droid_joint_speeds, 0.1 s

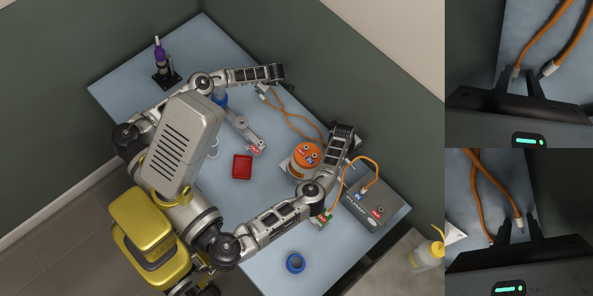R joints 86 12 -107 35 -94 70 -55, 655 -215 799, 21 -20 -96, 96 -11 24, 32. L joints 85 8 -109 32 -99 74 -52, 650 219 800, 19 33 -92, -97 -11 -24, 32. Torso joints 336. Base. Camera -136 -416 2343, 28 31 -91, 75 -66 0

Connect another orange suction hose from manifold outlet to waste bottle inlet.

[-0.01, 0.00, 0.00, -0.01, 0.00, -0.01, -0.01, 0.71, 0.00, 0.00, 0.00, 0.00, 0.00, 0.00, -0.01, 0.71, -0.001, 0.000, 0.000, 0.00]
